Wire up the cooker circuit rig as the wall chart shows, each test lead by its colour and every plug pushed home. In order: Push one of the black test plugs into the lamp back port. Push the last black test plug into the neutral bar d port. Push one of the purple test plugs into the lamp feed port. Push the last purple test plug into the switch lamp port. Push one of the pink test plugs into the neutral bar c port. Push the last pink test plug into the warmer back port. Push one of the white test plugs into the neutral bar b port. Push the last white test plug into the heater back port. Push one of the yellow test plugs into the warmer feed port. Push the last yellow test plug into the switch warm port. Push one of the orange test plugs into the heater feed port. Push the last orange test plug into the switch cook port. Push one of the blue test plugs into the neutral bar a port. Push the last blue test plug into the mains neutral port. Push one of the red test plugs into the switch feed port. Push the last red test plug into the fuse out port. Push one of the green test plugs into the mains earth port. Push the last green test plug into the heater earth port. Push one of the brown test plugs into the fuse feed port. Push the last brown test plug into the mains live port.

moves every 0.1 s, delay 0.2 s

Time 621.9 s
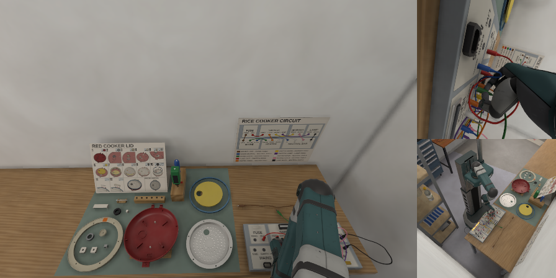C541 R589736334579550536459500591000t517535607i519555610m507545563e581631332

R501501501
hold
R501501501
R501501501
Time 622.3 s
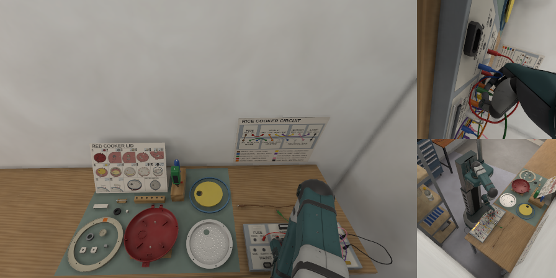C541 R589736334579550536459500591000t517535607i519555610m507545563e581631332

hold
hold
hold
hold
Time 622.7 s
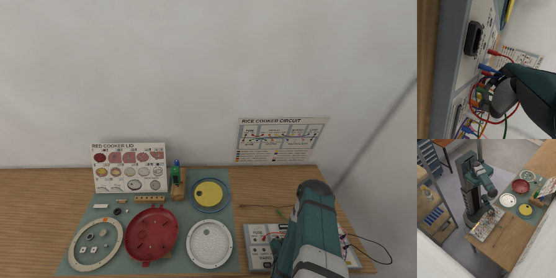C541 R589736334579550536459500591000t517535607i519555610m507545563e581631332

R501494501
R501487501
R501485501
R501487500
R501492500
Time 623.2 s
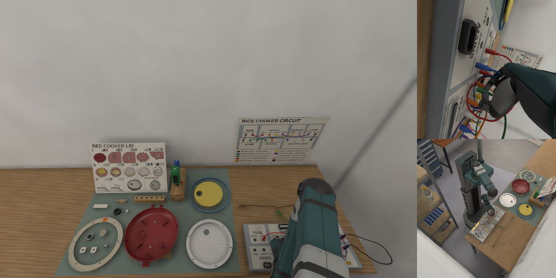C541 R589733334579550536459500591000t517535607i519555610m507545563e581627332

hold
hold
hold
hold
R494505495501498498500
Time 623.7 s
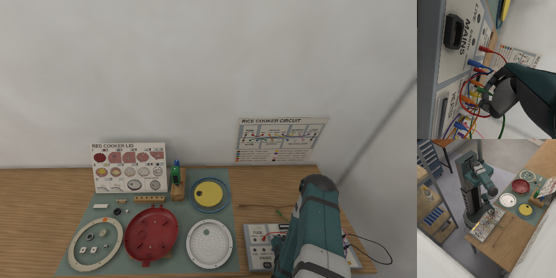C541 R589731334579550535459500591000t517535607i519555610m507545563e581625332

R488510491501497497500
R492512495
R501510502
R507507506500501500500
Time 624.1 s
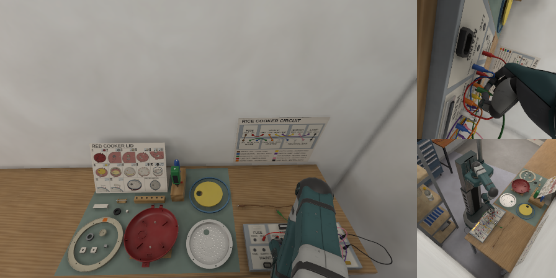C541 R587734332579548538456500590000t517535607i519555610m507545563e580631333

R508503507500501500500
R508500509500501500500
R508499509500501500500
R509499508500502500500
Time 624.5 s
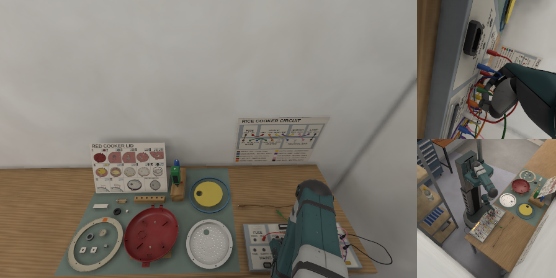C541 R590735335580548537458500591000t517535607i519555610m507545563e581631332

R509499508
R504498503
R499497498
R496498494500500500500
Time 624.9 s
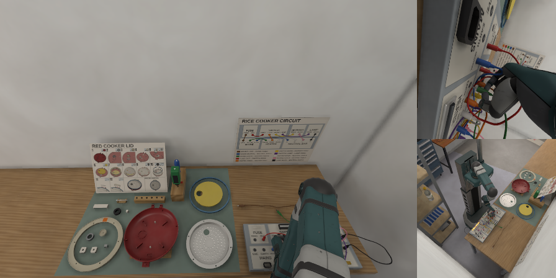C541 R592735337580548536459500591000t517535607i519555610m507545563e582629332

R495500493
R496501495500500500500
R499502498
R500502499
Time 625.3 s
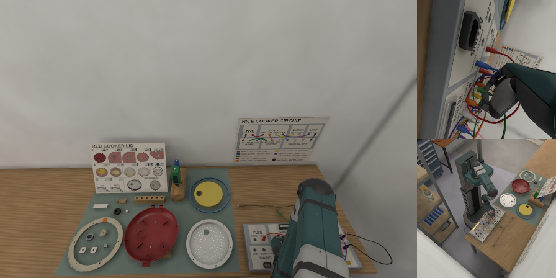C541 R590735335580548537458500591000t517535607i519555610m507545563e581630332

R500502499
R499502499
R499501498
R499501498
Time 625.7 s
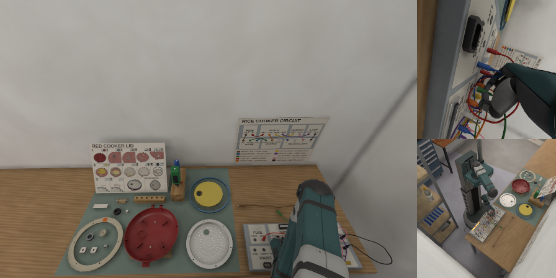C541 R590735335580548537458500591000t517535607i519555610m507545563e581631332

R499501498500500500500
R498502498
R499502498
R500501499
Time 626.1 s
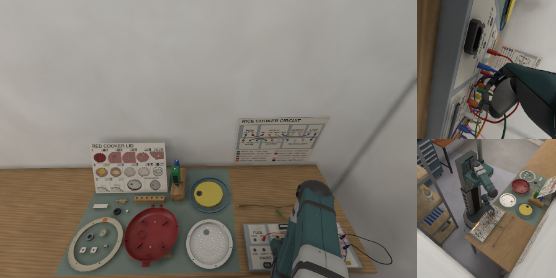C541 R589736334580548537458500591000t517535607i519555610m507545563e581632332

R500501500
R501501501
R501502501
hold
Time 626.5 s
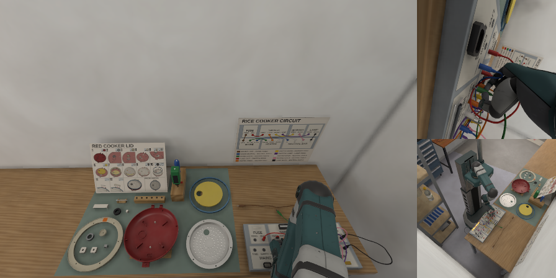C541 R589736334580548537458500591000t517535607i519555610m507545563e581632332

R500501501
hold
hold
hold
